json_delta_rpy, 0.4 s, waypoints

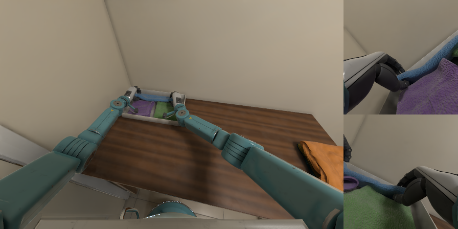R 715 2 856, 66 30 -69, 75 -13 65, 19, tips 15 30 124, 21 64 125, 4 64 125. L 760 224 857, 64 -16 -75, -74 13 -66, 26, tips 15 -26 125, 21 -67 125, 4 -67 125. Base. Head 0 49. Camera 149 0 1355, 66 0 -75, 0 -100 0

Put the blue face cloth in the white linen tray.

{"right": {"position": {"x": -6.4, "y": 1.5, "z": 5.0}, "rotation": {"roll": 0.8, "pitch": 3.3, "yaw": 0.0}, "grip": 0.37, "thumb": {"thumb_x": -0.1, "thumb_y": -10.2, "thumb_z": 0.3}, "index": {"index_x": 0.0, "index_y": 9.6, "index_z": 0.4}, "middle": {"middle_x": 0.0, "middle_y": 10.8, "middle_z": 0.5}}, "left": {"position": {"x": -8.2, "y": 1.5, "z": 5.4}, "rotation": {"roll": 1.0, "pitch": 3.7, "yaw": 0.2}, "grip": 0.40, "thumb": {"thumb_x": -0.1, "thumb_y": 7.6, "thumb_z": 0.0}, "index": {"index_x": 0.0, "index_y": -8.3, "index_z": 0.0}, "middle": {"middle_x": 0.0, "middle_y": -8.5, "middle_z": 0.0}}, "head": {"pan": 0.1, "tilt": 0.0}}
